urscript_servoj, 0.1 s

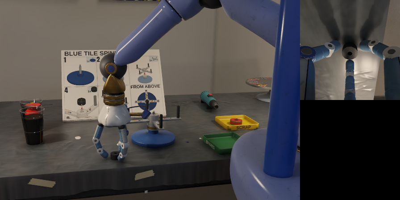R joints -49 54 26 87 -30 47 -69, 275 484 18, 1 -1 -100, -91 41 -1, 41, tips 0 -28 147, 25 14 146, -25 14 146. Torso joints 499. Base. Camera -597 384 395, 97 0 -24, 0 -100 1
servoj([-0.8576, 0.9427, 0.4524, 1.5108, -0.5209, 0.8139, -1.2049])
rq_move(182)
set_thumb([0.000, -0.028, 0.147])
set_index([0.025, 0.014, 0.146])
set_middle([-0.025, 0.014, 0.146])
set_torso([0.499])
set_base([0.000, 0.000, 0.0000])

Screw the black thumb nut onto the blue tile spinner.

rq_move(193)
set_thumb([0.000, -0.023, 0.147])
set_index([0.021, 0.012, 0.146])
set_middle([-0.021, 0.012, 0.146])
set_base([0.000, 0.000, 0.0003])
